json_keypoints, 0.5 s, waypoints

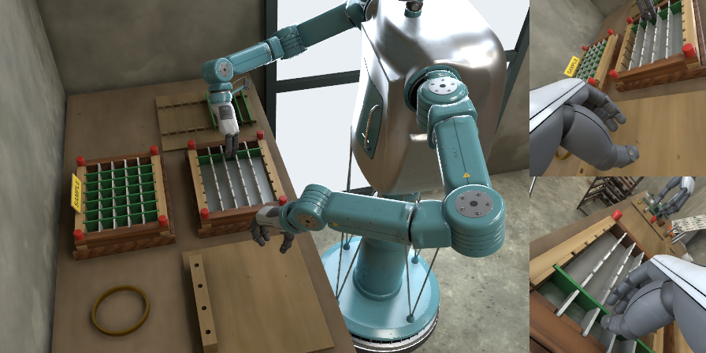R 492 -76 69, 4 3 -100, -13 99 2, 12, tips 15 33 124, 22 61 125, 4 59 125. L 413 333 138, 0 0 -100, -74 68 0, 33, tips 15 -23 124, 21 -71 125, 4 -71 126. Base. Camera 507 1091 1065, -7 -72 -69, -100 10 0
{"right": {"points": [487.4, -79.4, 189.1, 494.5, -92.2, 68.9, 490.3, -60.1, 69.6], "thumb": [15.0, 32.9, 124.4], "index": [21.7, 61.0, 125.2], "middle": [4.4, 59.5, 125.5]}, "left": {"points": [413.9, 333.5, 258.1, 393.9, 351.4, 138.2, 433.1, 315.3, 138.1], "thumb": [15.5, -22.5, 124.4], "index": [21.3, -70.7, 125.2], "middle": [3.6, -70.9, 125.7]}, "base": [0.0, 0.0, 0.000]}

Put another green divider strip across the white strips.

{"right": {"points": [498.5, -128.0, 230.7, 501.9, -142.3, 110.5, 504.9, -109.2, 111.2], "thumb": [15.0, 32.6, 124.5], "index": [20.7, 60.1, 125.2], "middle": [4.4, 59.8, 125.5]}, "left": {"points": [413.8, 333.5, 258.2, 393.6, 351.6, 138.3, 433.2, 315.2, 138.2], "thumb": [15.5, -22.6, 124.4], "index": [21.3, -70.8, 125.2], "middle": [3.6, -71.0, 125.6]}, "base": [0.0, -0.1, 0.000]}
